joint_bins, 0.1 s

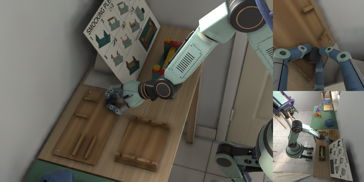R joints -16 15 123 30 -32 39, 582 102 29, 84 -1 -54, 25 -87 42, 26, tips 0 -26 147, 9 5 147, -22 15 152. Torso joints 81. Base. Camera 171 927 1051, 24 -64 -73, -95 -31 -4

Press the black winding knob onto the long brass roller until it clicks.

128 128 128 128 128 128 17 128 128 128 128 128 128 128 128 128 128 128 128 128
